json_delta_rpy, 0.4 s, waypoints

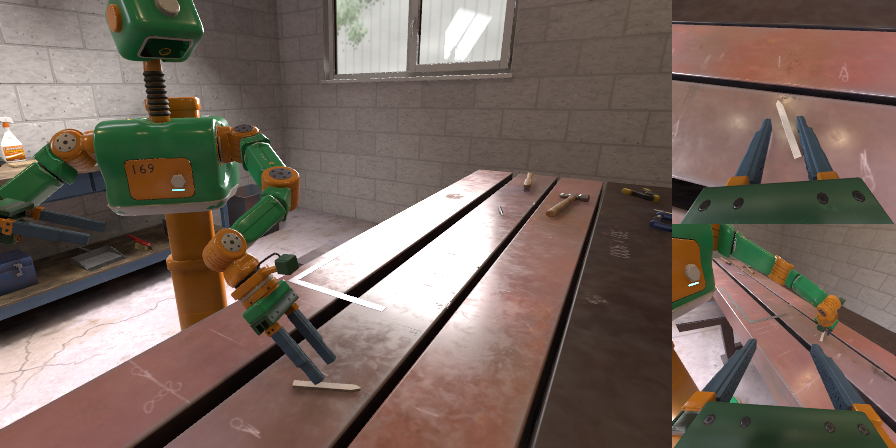R 337 -71 1064, -7 94 -32, 99 11 10, 80. L 522 293 888, 34 59 -74, 86 -51 -1, 36. Camera 1017 242 1283, -94 15 -32, 16 99 -2

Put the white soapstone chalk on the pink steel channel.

{"right": {"position": {"x": -0.6, "y": 0.3, "z": 0.1}, "rotation": {"roll": 0.1, "pitch": 0.0, "yaw": 0.1}}, "left": {"position": {"x": 5.7, "y": -1.4, "z": -7.4}, "rotation": {"roll": -0.2, "pitch": -1.0, "yaw": -0.5}}}
